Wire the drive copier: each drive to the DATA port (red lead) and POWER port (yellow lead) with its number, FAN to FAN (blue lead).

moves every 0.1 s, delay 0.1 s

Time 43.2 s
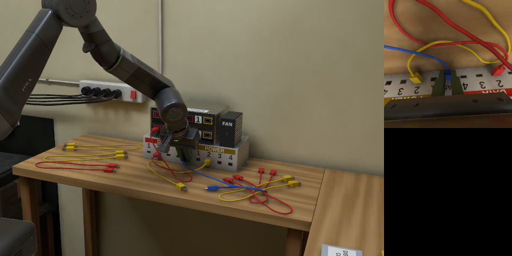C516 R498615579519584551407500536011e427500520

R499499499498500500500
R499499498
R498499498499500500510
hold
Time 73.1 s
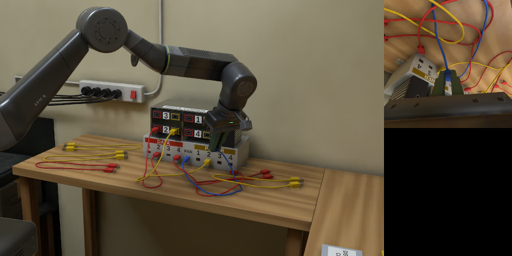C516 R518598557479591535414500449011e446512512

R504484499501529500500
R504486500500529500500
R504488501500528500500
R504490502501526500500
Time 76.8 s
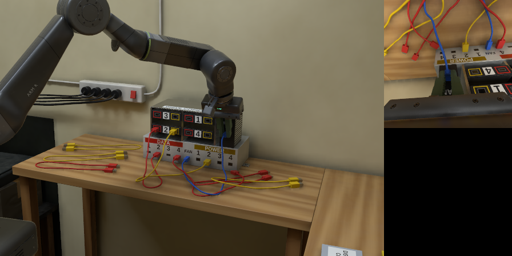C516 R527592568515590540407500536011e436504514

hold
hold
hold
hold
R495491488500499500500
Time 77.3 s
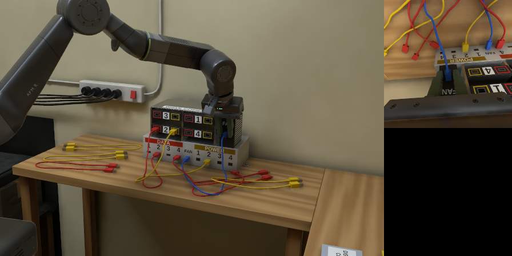C516 R527591567515590540407500536021e436504514

R492482476499498500506
R493477464495492501500
R497484460490485502500
R504500469487478502500
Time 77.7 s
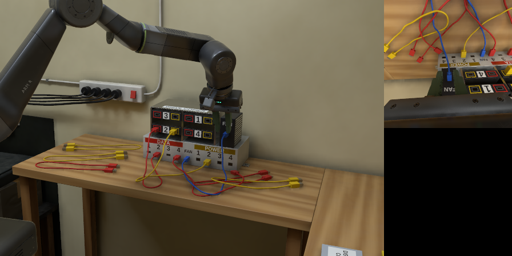C516 R524585557511592537404500528021e433499509

R511517485487473501500
R516531506495470501500
R517538520504470501500
R515540526510474502500
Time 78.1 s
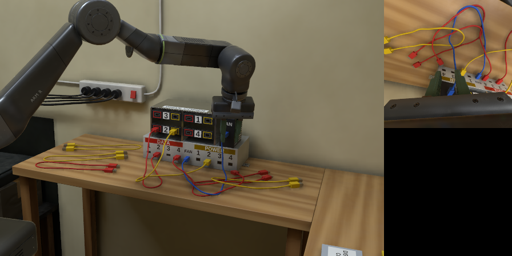C516 R530595555495596529402500483027e447514512

R511538526511480503500
R507533519509487503500
R503527511505493501500
R501514504
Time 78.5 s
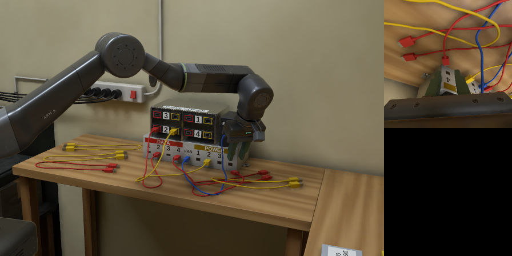C516 R534609562484591538407500462027e456528515

R499504501501500500500
hold
hold
R500507499
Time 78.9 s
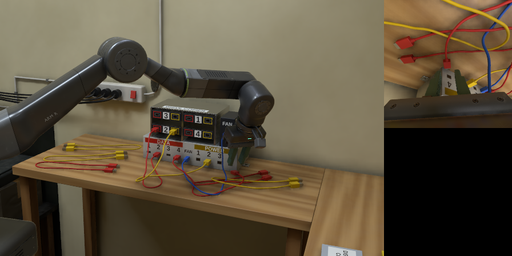C516 R534612563484591539408500462027e458530516

R500515499500499500500
R500519499
R500515499
R499508499
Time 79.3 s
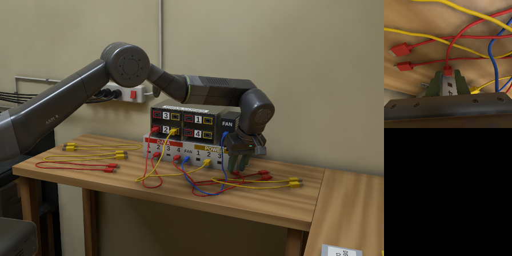C516 R535619563483591538408500461027e459534517

hold
hold
R499499499500500500473
hold
hold
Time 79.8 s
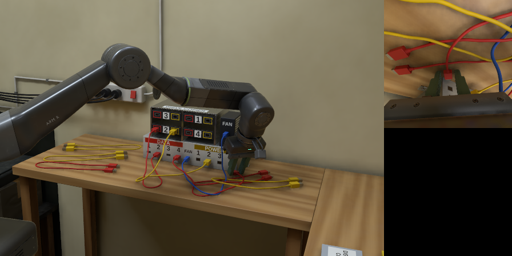C516 R535620563483591538408500461023e459534517

hold
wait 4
R498485498
R496470494499501499500
R491458485497501498500
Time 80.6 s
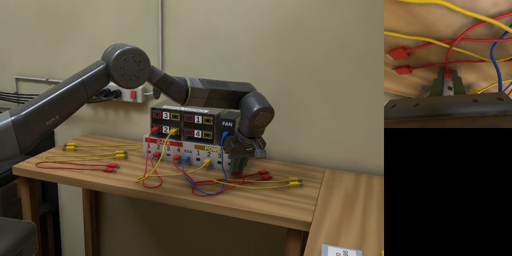C516 R535618563483591538408500461016e459533516

R487456476495502498500
R483457468494502497500
R480461464493503497500
R476463464493504497500
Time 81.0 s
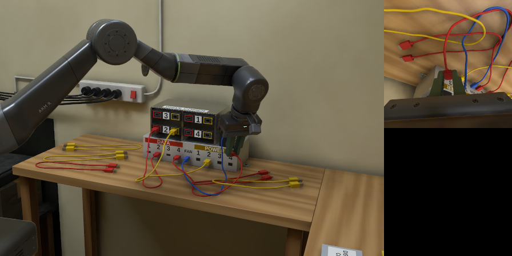C516 R530600554487594533407500463016e451517512

R473465468494507498500
R464470483498514500500
R457478500503521502500
R456490519508525502500
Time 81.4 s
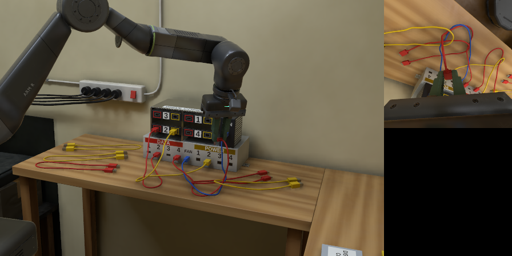C516 R515585543494596529402500479016e431495503

R461500532512526501500
R465507540513525500500
R469510541512524499500
R476514538510519499500
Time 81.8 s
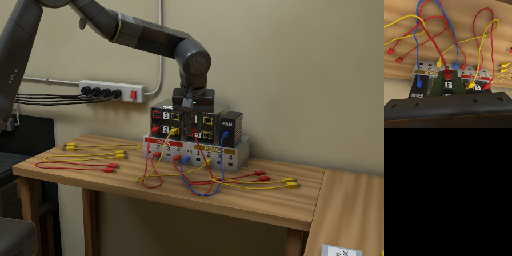C516 R501585555506591542401500513016e420489503

R484516534508514499500
R494517528505509499500
R499515522503504499500
R500509512501501499500
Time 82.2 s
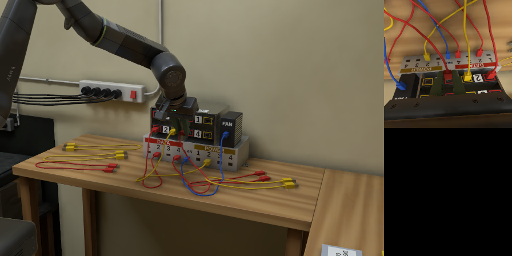C516 R495592570518585549406499535016e416488508

hold
hold
hold
R501499503
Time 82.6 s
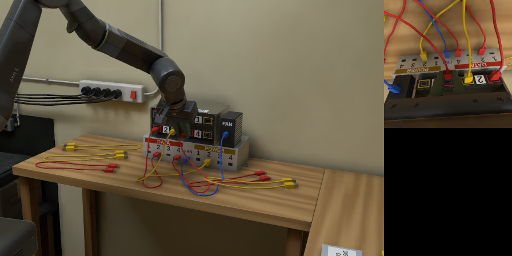C516 R496594574519584550407500536016e417490510

R502499506
R502500507
R501499506500500500500
R501499505
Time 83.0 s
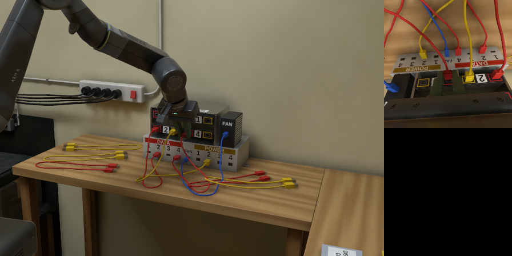C516 R497595576519585550407500536016e418491512

R501499505
R501499505
R501499505501500500500
R501500505
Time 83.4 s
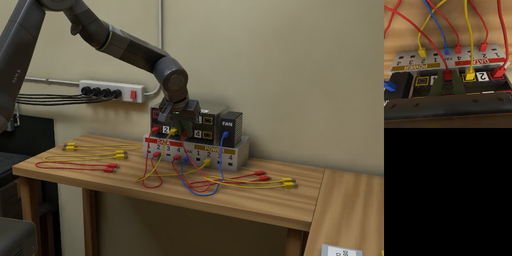C516 R497594577518585549407500536016e418491513

hold
hold
R502500507502500498500
R502501509503500498500
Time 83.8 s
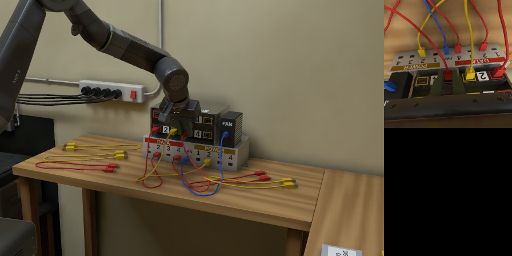C516 R497594578518585550406499535016e419492513

R503501511
R502501510503501499500
R502501509
hold
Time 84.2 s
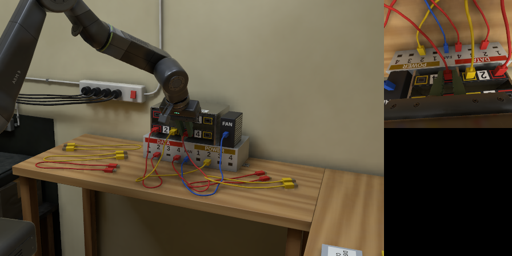C516 R498595579519584551407500536016e419492514

hold
R501500503500500500500
R499499499498500500500
R499499498
R499499498500500500510
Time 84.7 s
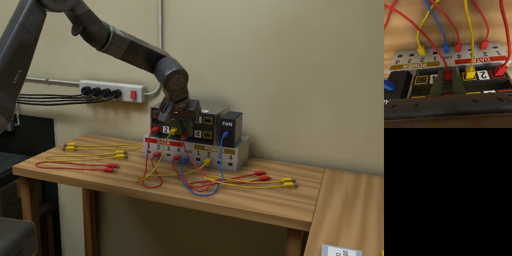C516 R498595579519585550407500536016e418492513

hold
hold
hold
hold
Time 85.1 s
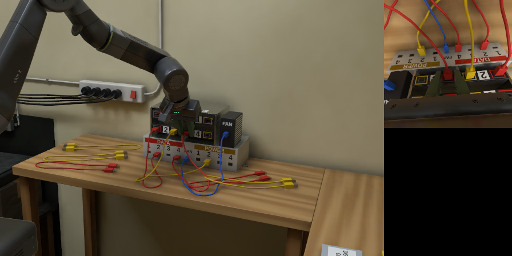C516 R498595578519585550407500536026e418492513

hold
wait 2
R498488491
R501478482500501500500
R512475472500505500500
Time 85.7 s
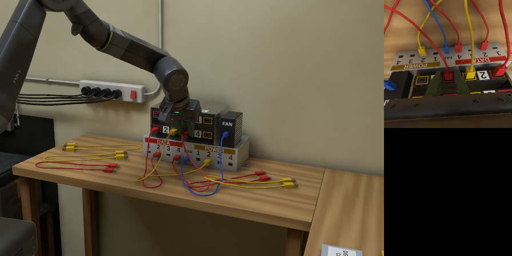C516 R498593577519585550407500536026e418491512

R526481466499508500500
R537489465499511500500
R542497468499512500500
R544501470499512501500
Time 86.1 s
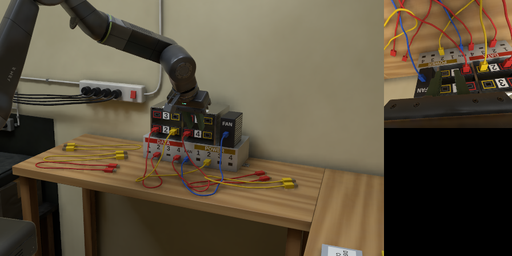C516 R509585562525585546412500548026e420489505

R545503470499512501500
R545503471499513500500
R545504472500513499500
R545505474500514499500
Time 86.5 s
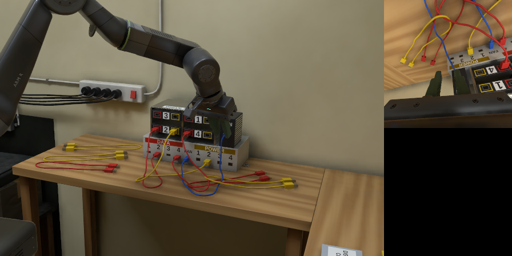C516 R526587550530586541421499561026e428493503

R546507475501516499500
R547511480502518497500
R548514485504521495500
R546520494505524492500
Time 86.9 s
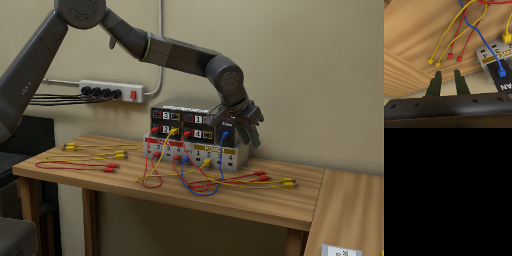C516 R545590539541585534437499578026e439501502

R543524502506526489500
R533526508505523488500
R525524511504519489500
R518524510503515490500
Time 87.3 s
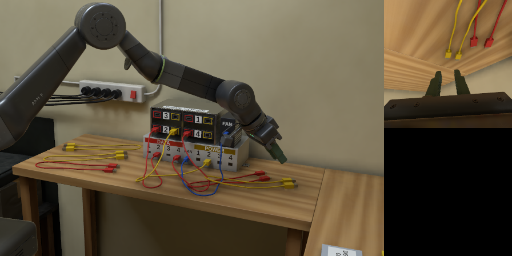C516 R564600537561576521467500595026e448512508

R512525509502510493500
R506521506502506495500
R502510502
R500502500
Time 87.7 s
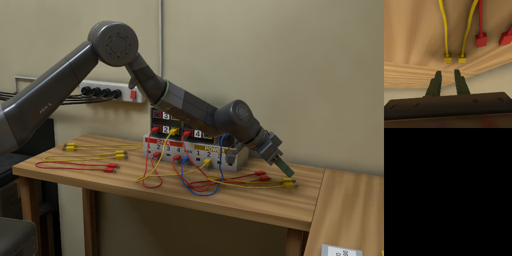C516 R570611541572569512484500599026e454522513

R499499500500500500500
hold
hold
R498507499
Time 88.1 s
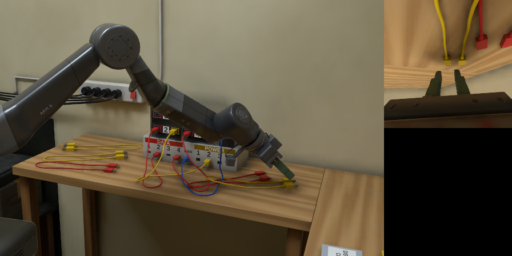C516 R570611541572569512484499599026e454522513

R498515500499500501500
R499519500
R499515500
R499508499
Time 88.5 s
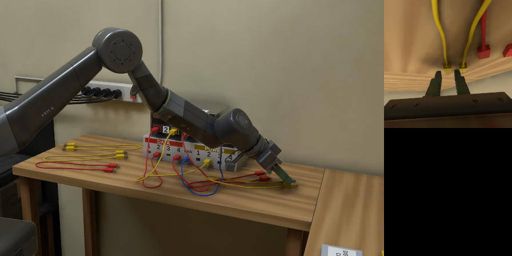C516 R570617541571570511484500599026e455525514

R498502499
hold
R499499499500500500474
hold
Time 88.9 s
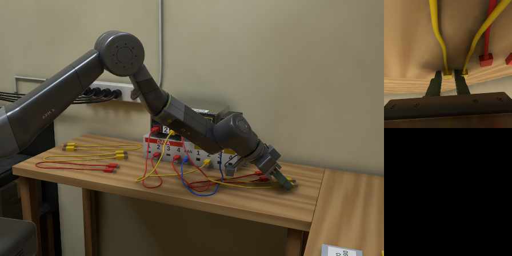C516 R570619541571570511484500599026e456526514

hold
hold
hold
hold
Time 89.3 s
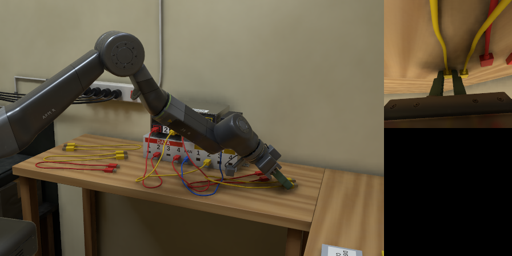C516 R570619541571570511484500599016e456527514

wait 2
R499485499
R498470500500499500500
R496457501500496502500
R494454503499492504500
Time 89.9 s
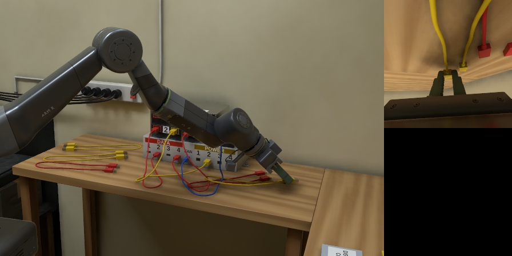C516 R570613541571570512484500599016e454523513

R489465508497485507500
R484481512496479510500
R479494514496474510500
R472500514496471508500
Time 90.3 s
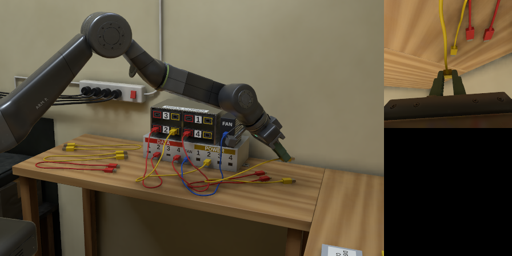C516 R566600544560577522464501593016e449516511

R463505510498470504500
R454507506501469500500
R449507502505471497500
R447507499508473495500
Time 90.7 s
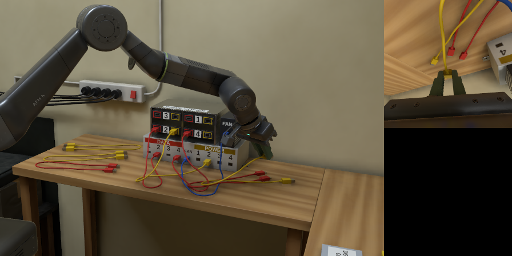C516 R552601550541580542428500570016e447510507

R451510501509476495500
R458514505509479496500
R471518513506486498500
R486521519
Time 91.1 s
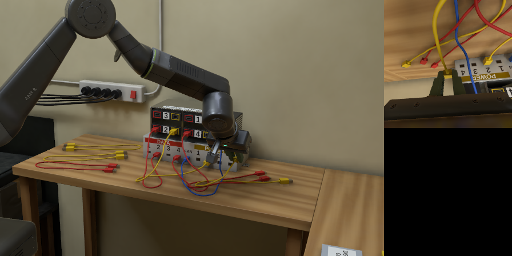C516 R533605552529571564409500541016e443505501

R494521519500498500500
R493518513
R493511506
hold
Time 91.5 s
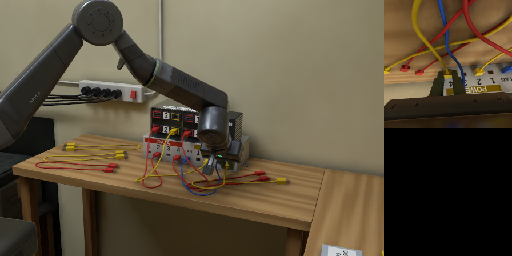C516 R529614560525570567406500535016e446509504

hold
hold
hold
hold
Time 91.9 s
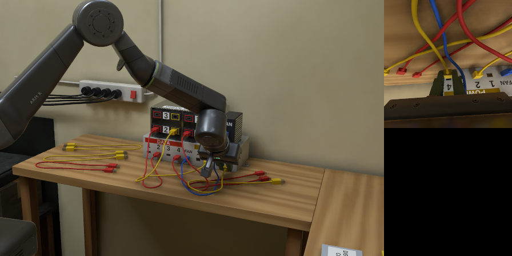C516 R528615560525570567406500535016e446509505

hold
hold
hold
R501500503
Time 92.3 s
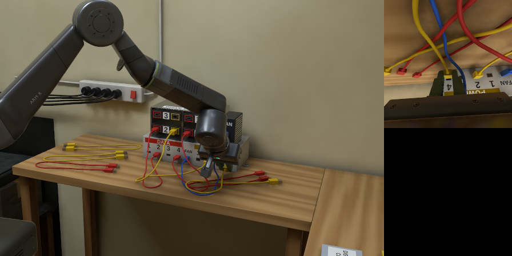C516 R528615560525570567406500535016e446509505

R502500507501501500500
R502500508
R501498506
R501498505
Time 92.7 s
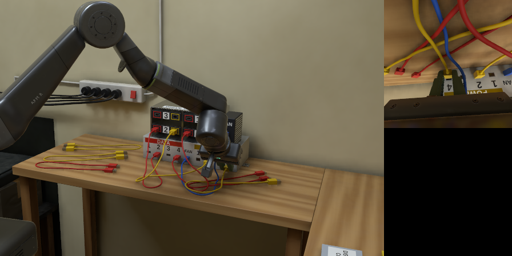C516 R529615563526569567407499536016e447510506

R501499505
R501499505
R501500505
hold
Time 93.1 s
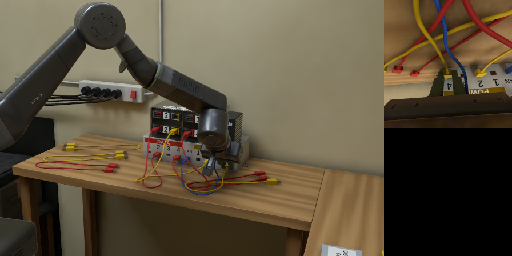C516 R530615564526569567407499536016e447511507

R501500504
hold
hold
R502501507501500499500
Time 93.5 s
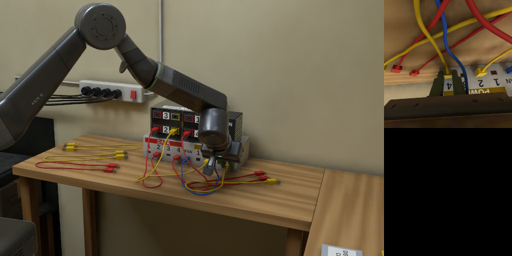C516 R530615565526569567407499536016e447511507

R503502511502500499500
R503502513
R504503513502501499500
R504503513
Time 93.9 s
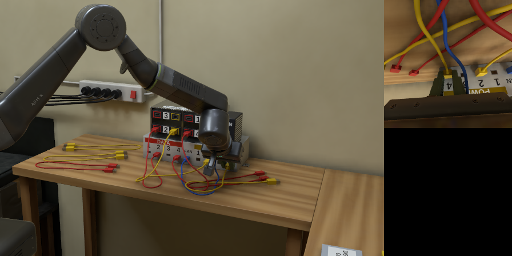C516 R530615566525569568407499536016e448512508

hold
hold
hold
hold
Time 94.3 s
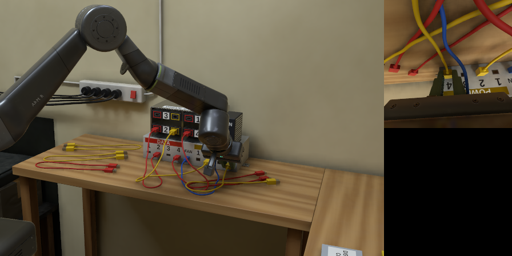C516 R530615566526568568407499536016e448512508

R501501504500500500500
R499499499499500500500
R499499499499500500500
R498499499499500500510
hold
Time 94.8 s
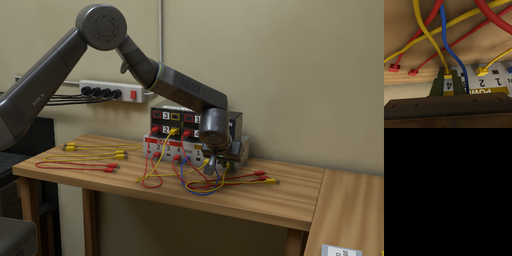C516 R530615566526569568407500536016e447511508

hold
hold
hold
hold
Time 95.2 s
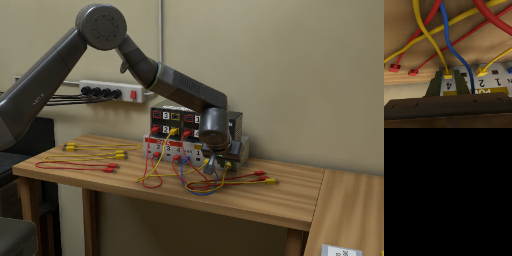C516 R530615566526570567407500536026e447511508

hold
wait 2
R499488492500501500500
R500478484499502500500
R512473478495506502500
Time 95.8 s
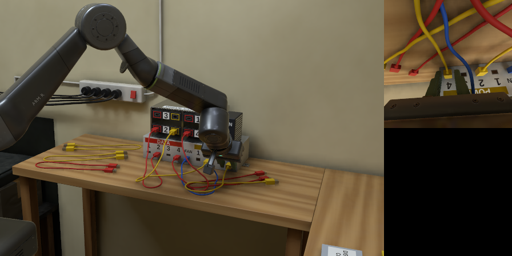C516 R530614565526570567407499536026e446510507

R527478476491512504500
R537487480489520505500
R539496485488526506500
R535500490490530506500
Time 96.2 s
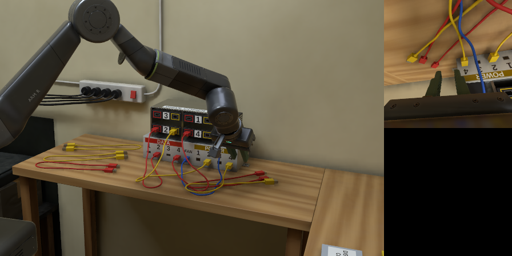C516 R539605555532578554414499552026e444507506

R529500492493531506500
R524500493495531505500
R522502493496531505500
R520504494496530505500
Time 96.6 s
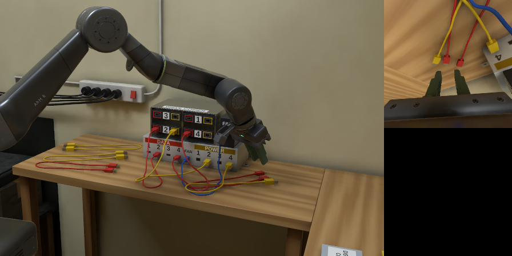C516 R552605551541586529445499583026e447514512

R518507494497528505500
R513512495499521504500
R508516496500514502500
R503511497500507501500
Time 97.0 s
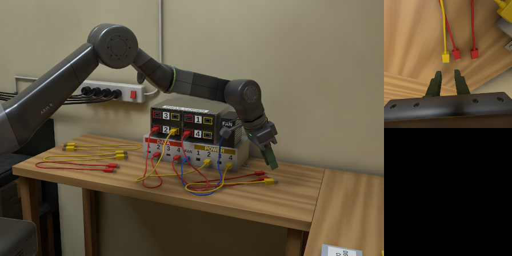C516 R560609548542590509480499598026e452524518

R500503500
R499499500
hold
R500500499500500499497
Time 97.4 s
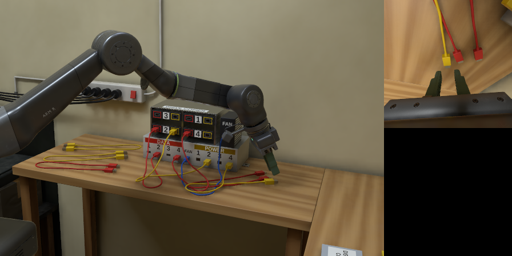C516 R561612548541591506486499599026e454527519

R502507500499499499500
R504513500499497499500
R504511500
R501504499
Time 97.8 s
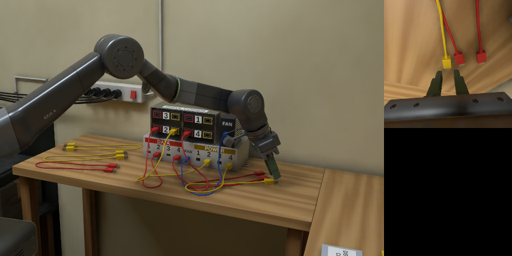C516 R563616548542591506484501599023e455529519

R500505500
R499511500500500499500
R494509498
R488503497
